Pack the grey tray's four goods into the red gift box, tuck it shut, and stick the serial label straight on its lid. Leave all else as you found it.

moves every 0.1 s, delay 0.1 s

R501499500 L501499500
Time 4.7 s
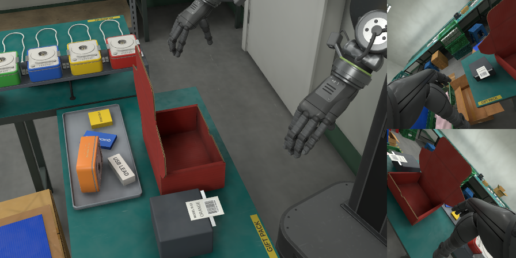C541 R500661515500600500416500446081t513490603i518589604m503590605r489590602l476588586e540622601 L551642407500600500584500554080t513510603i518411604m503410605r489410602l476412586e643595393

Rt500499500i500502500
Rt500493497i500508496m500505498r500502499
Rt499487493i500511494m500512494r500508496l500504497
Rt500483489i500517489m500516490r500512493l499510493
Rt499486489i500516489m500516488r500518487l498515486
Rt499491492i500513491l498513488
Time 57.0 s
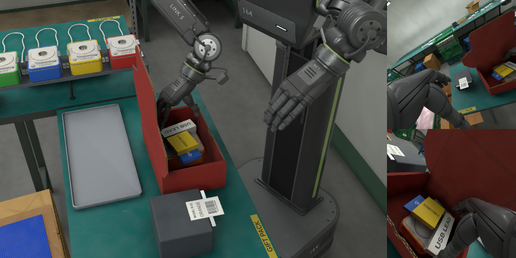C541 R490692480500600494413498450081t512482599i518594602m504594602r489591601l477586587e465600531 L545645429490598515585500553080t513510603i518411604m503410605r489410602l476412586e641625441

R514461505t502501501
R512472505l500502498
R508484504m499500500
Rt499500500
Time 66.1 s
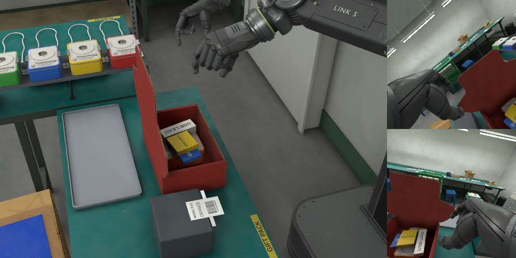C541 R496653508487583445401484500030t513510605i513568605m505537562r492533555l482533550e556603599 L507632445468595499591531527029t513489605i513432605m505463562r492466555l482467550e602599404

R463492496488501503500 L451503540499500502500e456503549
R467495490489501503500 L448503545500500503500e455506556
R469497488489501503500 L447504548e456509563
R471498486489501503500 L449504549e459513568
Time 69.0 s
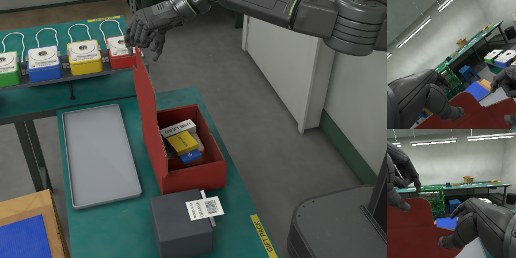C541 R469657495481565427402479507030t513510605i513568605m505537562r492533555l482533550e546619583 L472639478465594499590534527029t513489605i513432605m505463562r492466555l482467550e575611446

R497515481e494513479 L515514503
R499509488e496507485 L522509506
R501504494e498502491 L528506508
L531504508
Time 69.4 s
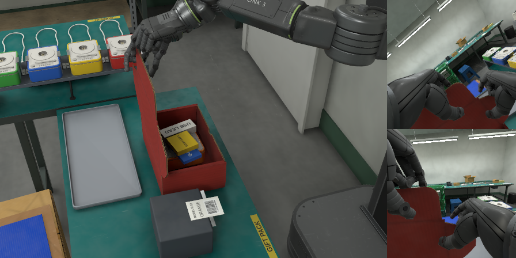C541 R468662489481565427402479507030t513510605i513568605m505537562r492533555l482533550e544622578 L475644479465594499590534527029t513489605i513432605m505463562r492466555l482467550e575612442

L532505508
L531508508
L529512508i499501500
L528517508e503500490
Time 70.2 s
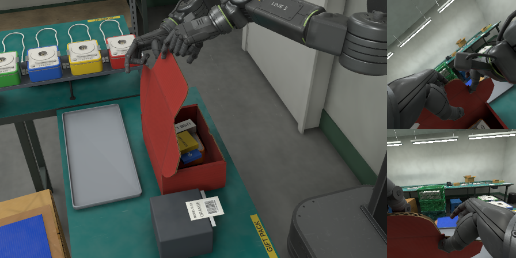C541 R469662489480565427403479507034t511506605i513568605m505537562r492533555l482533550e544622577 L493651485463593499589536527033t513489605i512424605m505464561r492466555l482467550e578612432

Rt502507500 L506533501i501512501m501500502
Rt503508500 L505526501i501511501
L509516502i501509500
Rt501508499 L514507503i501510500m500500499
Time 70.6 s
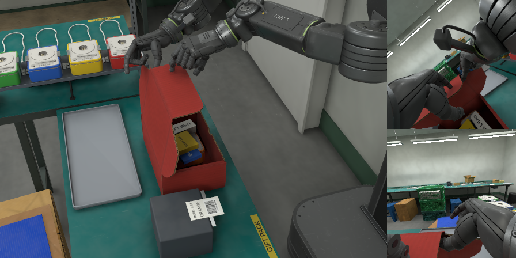C541 R468662489481565427403479507032t512508605i513568605m505537562r492533555l482533550e544622577 L495659485464593498590535527030t513489605i512429606m506464563r492466555l482467550e578615432

R501499500499500500500 L522502504i501510499m499500499
L528499502502499499500
R500498504499500499500 L531497491506498500500
R500496508499501499500 L531495476511496501500i500502500
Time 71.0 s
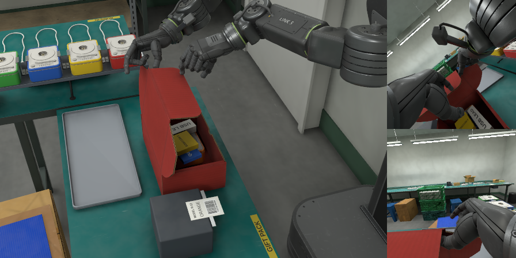C541 R468662489481565426402479507028t513512604i513568605m505537562r492533555l482533550e544623577 L501661486464593499590535527026t513489605i513436605m505464562r492466555l482467550e579615430

R499495512498501498500t499497501 L529493459517495503500i500495501
R499494514498502497500t499495501 L527492447521493504500i499493501
R499494515498502497500 L526492441523493504500
R499495515498502497500 L524493438524492504500e552515442
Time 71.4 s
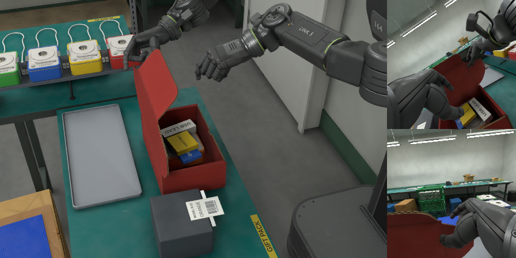C541 R467661492481564425402482509028t513512605i513568605m505537562r492533555l482533550e545621581 L511659475461591514587532538028t513489605i513434606m505464562r492466555l482467550e590619410

R499498515497502496500 L516496436524493504500e553516449
R499503514497502495500 L506500435523493504500e551516457
R499507513496503495500 L494505433523493504500e545516468
R500512512496503494500 L486509431523493504500
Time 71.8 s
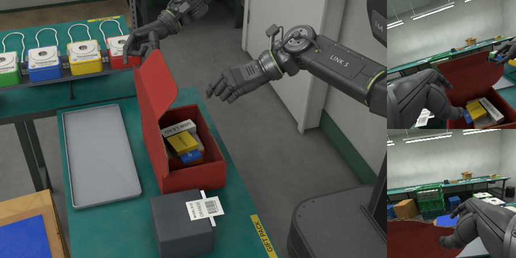C541 R467660496482562424402485511029t513511605i513568605m505537562r492533555l482533550e545620583 L515657458456584531583524550028t513489605i512432606m505464562r492466555l482467550e603622398

R500513511496503494500 L480510430523492504500
R500514510496503494500 L478511430523492504500
R500513510496503494500 L478511431522492504500
R501513510496503494500 L477511435521493504500e507508497
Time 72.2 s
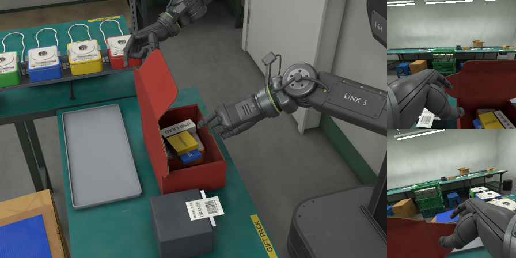C541 R466664500484560422401492515029t513511605i513568605m505537562r492533555l482533550e546622584 L509660437450573547578513562028t513489605i512432606m505464562r492466555l482467550e614628391

R501511509497503495500 L475510448518494504500e494505503
R501508507497502496500 L472508465513495503500
R501504504 L473506484508497502500
L476504498
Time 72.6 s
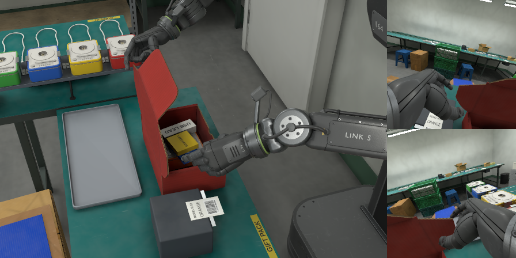C541 R466668502485558420402499518029t513511605i513568605m505537562r492533555l482533550e546624586 L501663419445560558573502568028t513489605i512432606m505464562r492466555l482467550e615630391

L484502504
hold
hold
hold
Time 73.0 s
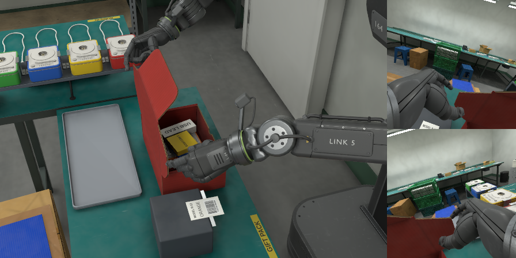C541 R466669503485557419402500518029t513511605i513568605m505537562r492533555l482533550e546624586 L494665419444557560572500569028t513489605i512432606m505464562r492466555l482467550e609630394

hold
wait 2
L501500502
R501500501 L500500503
hold
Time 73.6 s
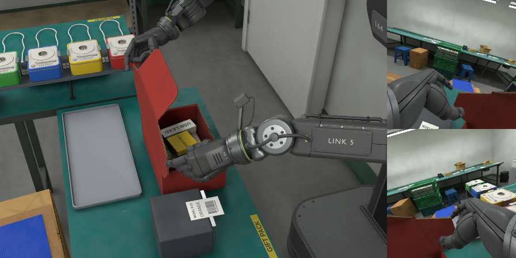C541 R466669503485557419402500518029t513511605i513568605m505537562r492533555l482533550e546624586 L494665419443557559572500569028t513489605i512432606m505464562r492466555l482467550e609630394

hold
L501499501
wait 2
R500500499t500506500i500495500 L496504505t500494500i500505500
R499501497 L490508510
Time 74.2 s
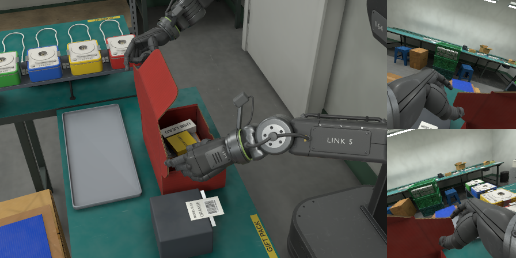C541 R466669503485557419402500518029t513511605i513568605m505537562r492533555l482533550e546624586 L493665419443557559572500569028t513489605i512432606m505464562r492466555l482467550e609630394

R497503494i500495500 L486512514i500506500
R497503494t500505500i500495500 L485513515t500495500i500507500
R498503495t500504500i500495500 L488510512t500496500i500508500
R500501496t500504500i500495500 L492507509t500496500i500508500
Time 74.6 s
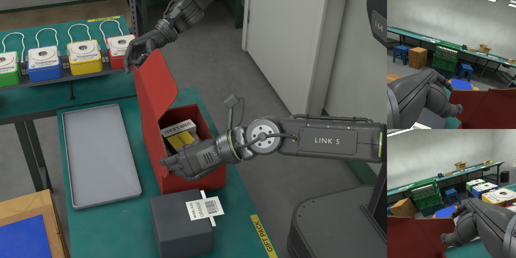C541 R464670501485557419402500518018t513518605i513561606m505537562r492533555l482533550e546625583 L488669423444557559572500569017t513482605i513441606m505464562r492466555l482467550e604633398

Rt500504500i500494500 L496504505t500496500i501508500
R501500499t500505500i500494500 L499502503t500495500i501508500
Rt500505500i500494500 Lt500495500i501508500
R502500500t500505500i500494500 L501500502500499500500t500495500i501508500
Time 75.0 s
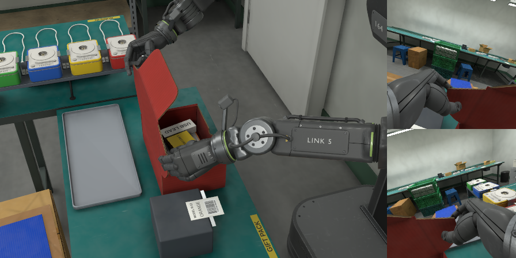C541 R464670500485557419402500518011t513522605i513555606m505537562r492533555l482533550e545625583 L487670425443557559572500569009t513478605i513449606m505464562r492466555l482467550e602634399

R506500500500501500500t500505500i501494500 L505500503500498500500t500495500i501508499
R512500501500504500500t500505500i501494500 L510500506500496500500t499495500
R519500500500508500500t500505500i501494500 L516500511500492500500t500494500i500503499
R526500499500512500500t499505500i500494500 L521500516500488500500t500494500e509515496
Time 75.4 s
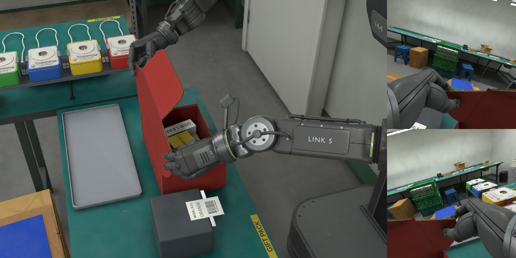C541 R466671500484557420402500520002t513528605i514549606m505537562r492533555l482533550e546626584 L488670425442558558571500571000t513472605i514456606m505464562r492466555l482467550e603635399

R529500496500515500500t499505500i500494499e504515508 L521500521500485500500t500497499i500502499
R531500493500516500500t500506500i500498499m500500501 L520500525500483501500t500495498i501507498l500500499
R531501487500516501500i501496499 L518501529500484501500t500492496i502513495m500500499r500500498l500500498
R531504484500514501500t501504498i502488497m500500501 L517503530500486501500t501489496i502515494m501500497l501500498
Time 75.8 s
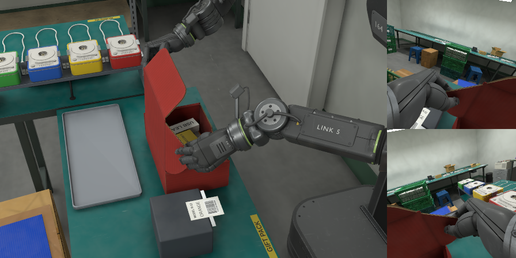C541 R474671500471558424407500536000t512534605i513551607m505537561r492533555l482533550e548631588 L495671430434558548558500581000t513468604i514456606m505464560r492466555l482467550e606640397

R529506482500512500500t501507496i503481494m500500499r500500498l501500498 L514505530500487500500r500500497l501500498
R527507481500511500500t501509496i503478493m500500497 L512506529500489500500l501500498
R523507480500510500500t501510495i503484494r500500497 L509507529500490500500m500500497r500500498
R521509481500508500500t500511496i502486495m500500497l501500498 L507508529500492500500r500500498l500500498
